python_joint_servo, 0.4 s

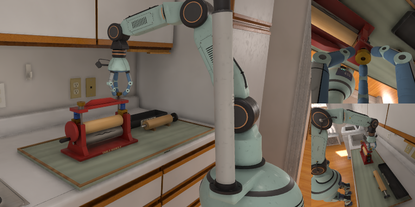R joints -11 16 85 -1 73 97, 489 96 229, -1 0 -100, 8 -100 -1, 34, tips 0 -25 147, 22 13 146, -22 13 147. Torso joints 292. Base. Camera -379 868 426, 63 -75 -21, -76 -65 4
arm.servo_j([-0.196, 0.275, 1.478, -0.017, 1.277, 1.692])
arm.gripper.move(0.034)
arm.move_thumb(0.000, -0.025, 0.147)
arm.move_index(0.022, 0.013, 0.146)
arm.move_middle(-0.022, 0.013, 0.147)
torso.move(0.292)
base.move(0.000, 0.000, 0.000)

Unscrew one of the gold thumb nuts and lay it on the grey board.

arm.servo_j([-0.197, 0.276, 1.477, -0.019, 1.278, 2.588])
arm.gripper.move(0.025)
arm.move_thumb(0.000, -0.020, 0.147)
arm.move_index(0.018, 0.011, 0.146)
arm.move_middle(-0.017, 0.010, 0.147)
